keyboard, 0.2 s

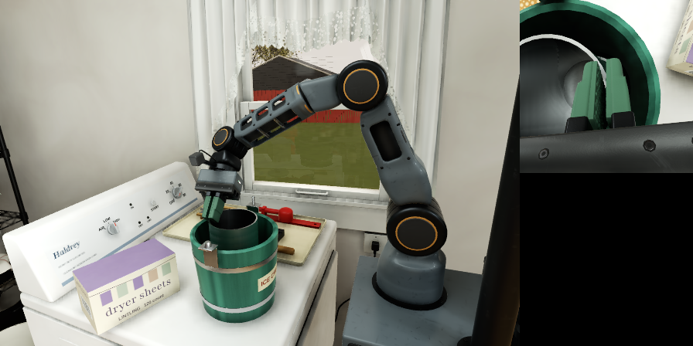R -123 311 660, -23 73 -64, -95 0 33, 5. Base. Camera 525, -1 31 95, 100 4 0

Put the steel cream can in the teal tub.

> f21 x5
